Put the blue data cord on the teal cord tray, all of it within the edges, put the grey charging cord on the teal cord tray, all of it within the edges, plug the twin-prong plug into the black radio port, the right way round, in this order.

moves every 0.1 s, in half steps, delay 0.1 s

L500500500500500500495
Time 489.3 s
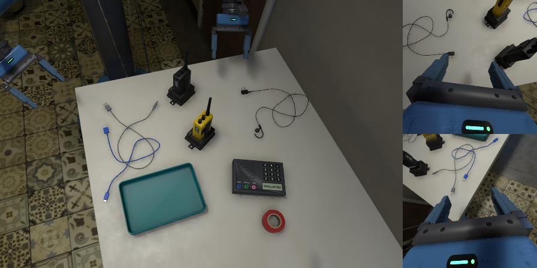C561 R406663365566569470448512415094e365631463 L537663411505579439400505499094e462631478

L498492494500502500500
L493480482502504499482
L487464464504510499500
L477448443506514500474
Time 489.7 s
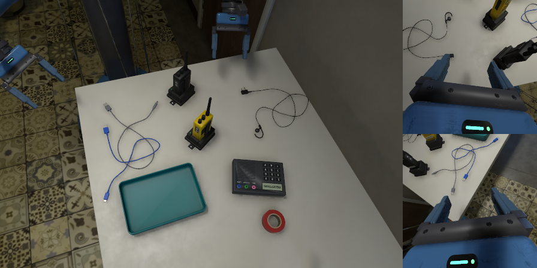C561 R406663365566569470448512415094e365631463 L535659407503580441400506503076e465631478

L464442431506518500500
L453446427504520499486
L443452425504520499500
L435462424506518500486
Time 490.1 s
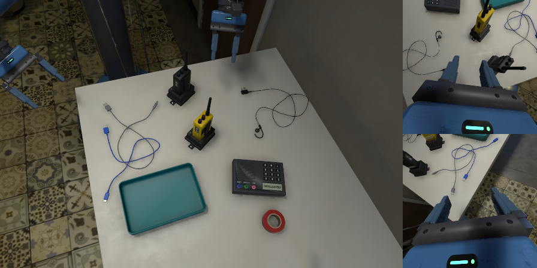C561 R406663365566569470448512415094e365631463 L527649394496583444401506515049e471631474

L429472424504520502500
L425480425504520502493
L422490425504520502500
L422498428503520500500
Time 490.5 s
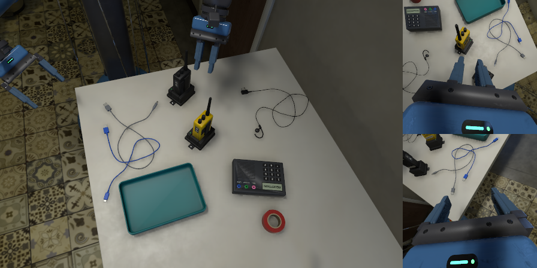C561 R406663365566569470448512415094e365631463 L509643375487585449405504531028e478631464

L420506429503520500500
L419512430503520503500
L419518430503520503500
L421526430501520502500
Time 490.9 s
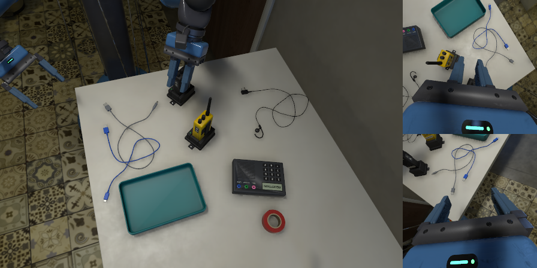C561 R406663365566569470448512415094e365631463 L491646359479586454411503545028e478629454

L424532431501520502500
L426536432501520502500
L428540432501520502500
L435544434500520503500
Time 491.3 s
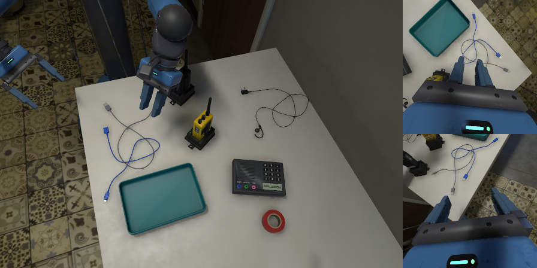C561 R406663365566569470448512415094e365631463 L477652345473587459418502557028e477627446

L449538447500516503500
L467528465500510503500
L483516480498506501500
hold
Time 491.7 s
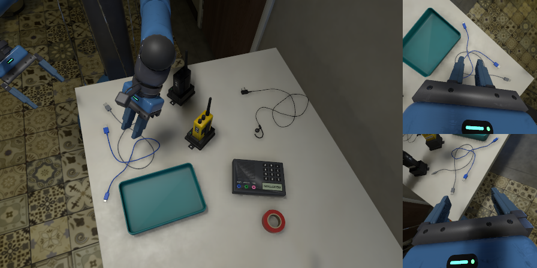C561 R406663365566569470448512415094e365631463 L466660335467587462424500565028e476622435

L501500502500500500500
hold
L500500500
R500504500 L500506500
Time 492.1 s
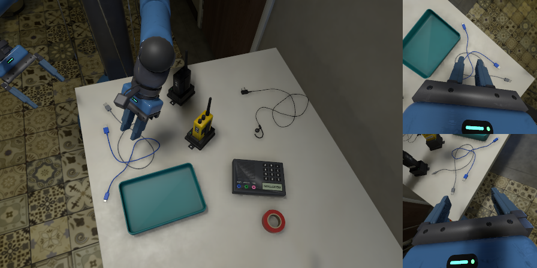C561 R406663365566569470448512415094e365631463 L466660335467587462424500566028e476622435

R500516500e500518500 L500518500e500518500
R500532500e500536500 L500532500e500536500
R500544500e500544500 L500544500e500544500
R500552500e500542500 L500552500e500542503
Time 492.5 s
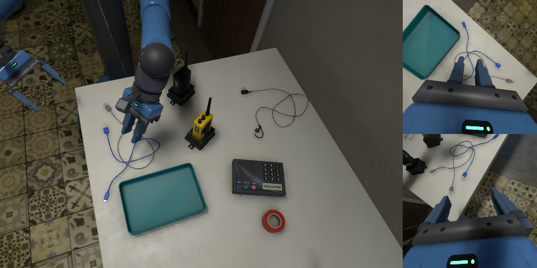C561 R406668365566569470448512415094e365635463 L466665335467587462424500565028e476626435

R500550500e500540503 L500550500e500542503
R500540500e500540500 L500540500e500540500
R500538500e500540500 L500536500e500540500
R500536500e500540500 L500536500e500540500
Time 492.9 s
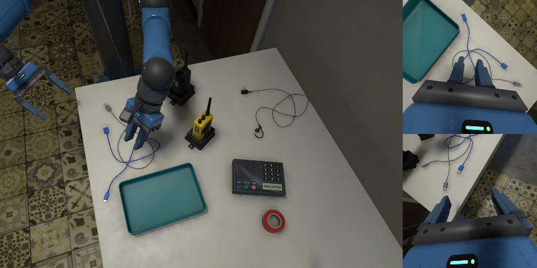C561 R406680365566569470448512415094e365646463 L466677335467587462424500566028e476638435

R500534500e500540500 L500536500e500540500
R500526500e500540500 L500526500e502540499
hold
hold
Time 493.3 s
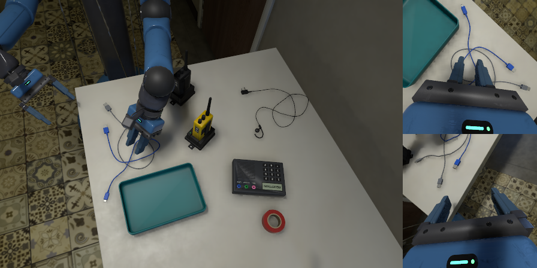C561 R406685365566569470448512415094e365654463 L466682335467587462424500565028e476645435

hold
L500502503
hold
L500502500
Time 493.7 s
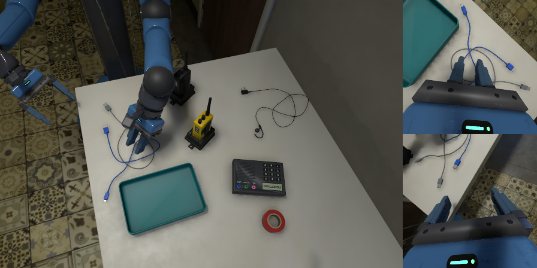C561 R406685365566569470448512415094e365653462 L466682335467587462424500565028e476645435

L495508494
L490516488
L483526480
L478534474
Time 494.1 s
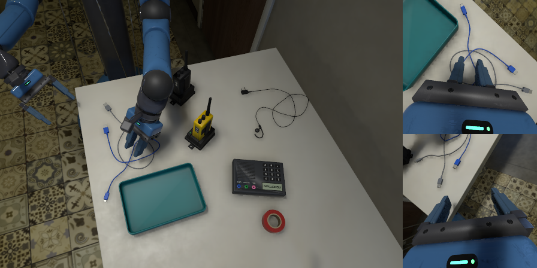C561 R406685365566569470448512415094e365653462 L464686332467587463424500565028e475644433

L479536476
L486534483
L492522491
L497512497
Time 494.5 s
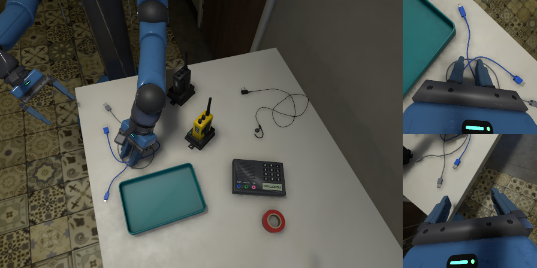C561 R406685365566569470448512415094e365653462 L461693328467587463424500566028e474642430

L500506500
L500504500500500500472
hold
hold
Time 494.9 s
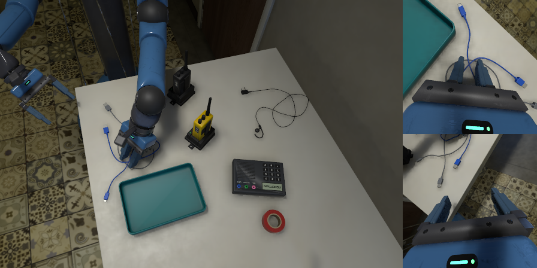C561 R406685365566569470448512415094e365653462 L461693328467587462424500566028e474642430

hold
hold
R500500500
hold
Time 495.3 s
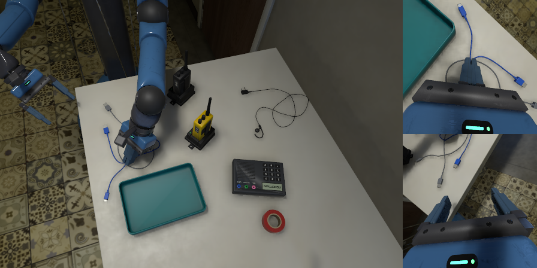C561 R406685365566569470448512415094e365653462 L461693328467587462424500566002e474642430

hold
L498498501
L498490501
L499474498
L499460498497500500500
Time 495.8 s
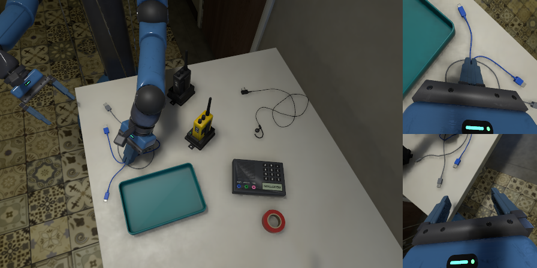C561 R406685365566569470448512415094e365653462 L461692328467587462424500565002e474642430

L499440498496502501500
L497426500494502500500
L497412497492504499500
L498406494490506498500
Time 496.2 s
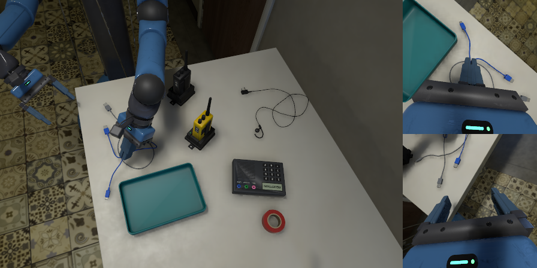C561 R406685365566569470448512415094e365653462 L460680328467586460425502566002e474642430

L504404489487506498500
L509406487486508496500
L520414483485510492500
L531428478487512488500
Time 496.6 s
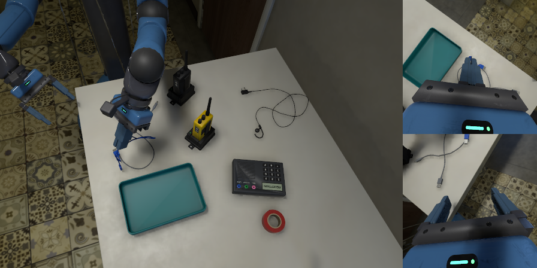C561 R406685365566569470448512415094e365653462 L462657325467582453429512570002e475640426

L547440472486516483500
L561452466483520478500
L574466460482522473500
L584474456482522470500
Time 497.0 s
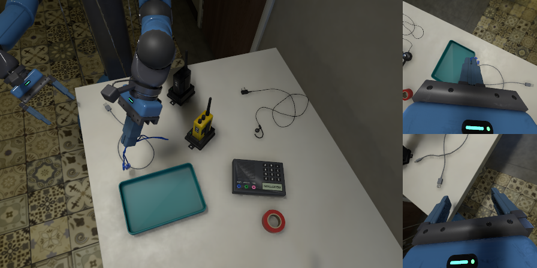C561 R406685365566569470448512415094e365653463 L473645319472580447442530576002e480634419

L587482457484522469500
L581486459484520469500
L568490465488516474500
L555492471490514479500
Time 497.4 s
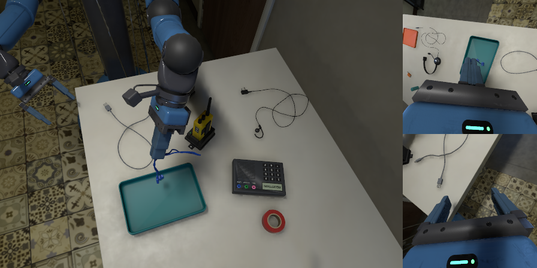C561 R406685365566569470448512415094e365653463 L489641310480579442462548579002e485630414

L537494481493510485500
L522496489495504491500
L509498495497502497500
hold
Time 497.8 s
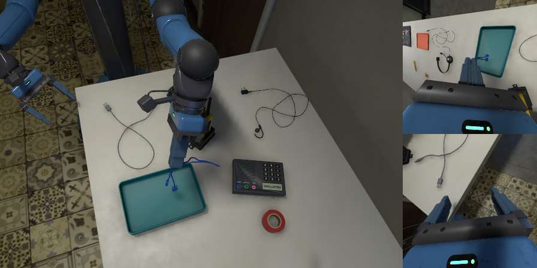C561 R406685365566569470448512415094e365653463 L498640306485578439474556579002e488627412

hold
hold
hold
hold
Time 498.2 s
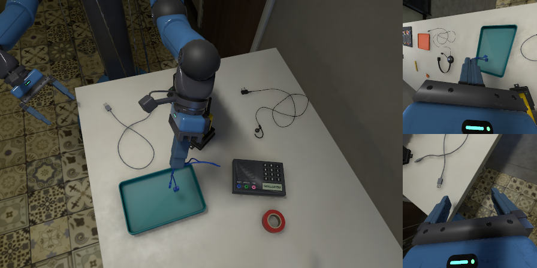C561 R406685365566569470448512415094e365653463 L499640306485578439474556579002e488627412

hold
hold
hold
hold
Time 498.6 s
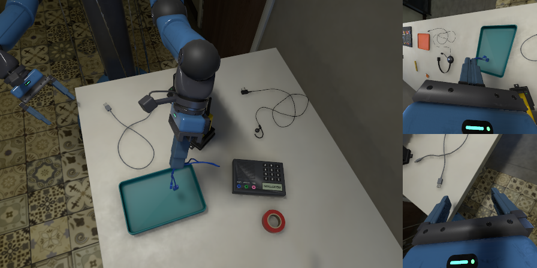C561 R406685365566569470448512415094e365653463 L499640306485578439474556579002e488627412

hold
hold
L500512500
L497528500500502497500
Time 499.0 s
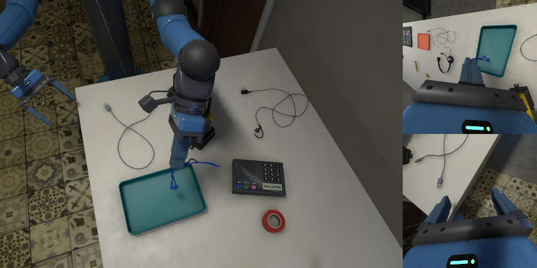C561 R406685365566569470448512415094e365653463 L499640305485578439474556578002e488627412

L493552498502504496500
L486568496503504497500
L475578493505502496500
L467578489505502496500
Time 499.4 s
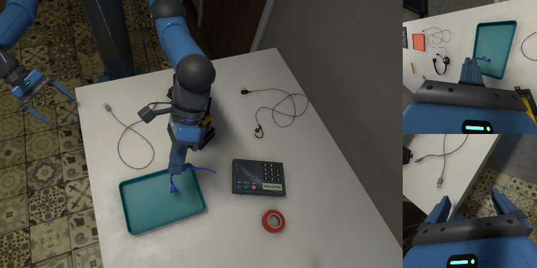C561 R406685365566569470448512415094e365653463 L497651305485579441477555580002e487629414

L457574487503502497500
L450568485503502497500
L446564483
L446560480500502497500
